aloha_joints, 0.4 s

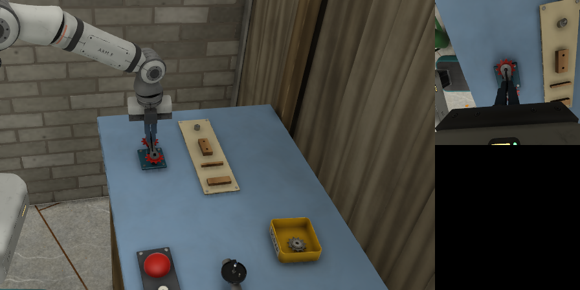R joints -26 16 105 1 55 109, 506 216 78, 5 4 -100, 99 11 5, 3. Torso joints 358. Camera 529 -864 910, 12 78 -61, 99 -7 11
[-0.446, 0.281, 1.839, 0.014, 0.961, 1.902, 0.03, 0.358]

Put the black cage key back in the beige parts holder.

[-0.437, 0.297, 1.821, 0.024, 0.970, 1.740, 0.00, 0.358]
